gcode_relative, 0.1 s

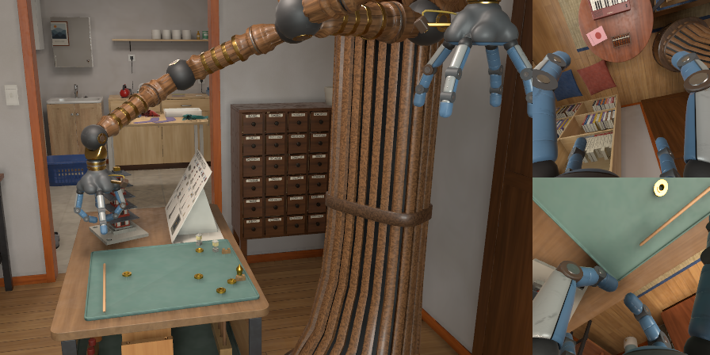R 656 -562 136, -1 0 -100, 90 -43 -1, 21, tips 0 -20 163, 146 0 157, 0 20 163, -144 0 159. L 472 564 607, 0 0 -100, 0 -100 0, 195, tips 0 110 179, 110 0 179, 0 -110 179, -110 0 179. Base. Camera 1467 983 721, -69 -67 -25, -70 72 1

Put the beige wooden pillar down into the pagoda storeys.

T1 G91 G1 X7.3 Y13.0 Z-11.4 A-0.1 B0.4 C-0.5 S21.1
T2 G91 G1 X0.3 Y0.0 Z-0.1
